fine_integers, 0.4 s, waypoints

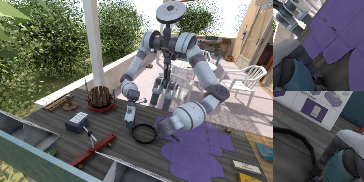R 674 164 34, -2 9 -100, 93 36 1, 6, tips 22 39 153, 24 76 155, 9 55 80. L 603 349 34, 11 -29 -95, 94 35 0, 5, tips 23 -40 153, 23 -77 156, 9 -54 81. Base. Camera 1170 630 743, -65 -57 -49, -67 74 4
67450,16440,3426,-17364,-25288,-998,622,2152,3873,15285,2363,7598,15452,867,5474,8000,60299,34935,3412,16398,23635,-2569,528,2261,-3959,15308,2337,-7677,15564,884,-5378,8102,0,0,0

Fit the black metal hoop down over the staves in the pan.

67810,15822,12456,-16798,-25629,-836,0,2549,7397,13808,3059,4106,13855,865,5496,7965,59944,34038,12569,15950,23868,-2420,0,2622,-7565,13754,3124,-3852,13796,884,-5478,7902,-6,8,-1
